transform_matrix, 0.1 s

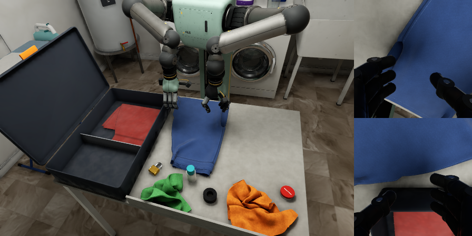R 520 76 151, 2 0 -100, 94 33 1, 49, tips 0 -34 145, 23 33 147, 0 33 146, -23 33 146. L 453 268 130, -2 0 -100, 72 -70 -2, 49, tips 0 34 145, 23 -33 146, 0 -33 147, -23 -33 147. Base. Camera 1172 596 853, -56 -44 -70, -53 84 -10
right matrix: -0.327 0.945 0.015 0.520 0.945 0.327 -0.004 0.076 -0.009 0.013 -1.000 0.151; gripper: 0.049; thumb: 0.000 -0.034 0.145; index: 0.023 0.033 0.147; middle: 0.000 0.033 0.146; ring: -0.023 0.033 0.146
left matrix: 0.696 0.718 -0.020 0.453 0.718 -0.696 0.004 0.268 -0.011 -0.017 -1.000 0.130; gripper: 0.049; thumb: 0.000 0.034 0.145; index: 0.023 -0.033 0.146; middle: 0.000 -0.033 0.147; ring: -0.023 -0.033 0.147
base: 0.000 0.000 0.000

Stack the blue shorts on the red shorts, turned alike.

right matrix: -0.311 0.950 0.023 0.518 0.950 0.311 -0.003 0.081 -0.010 0.021 -1.000 0.139; gripper: 0.050; middle: 0.000 0.032 0.146
left matrix: 0.575 0.818 -0.025 0.454 0.818 -0.575 0.009 0.274 -0.007 -0.025 -1.000 0.122; gripper: 0.050
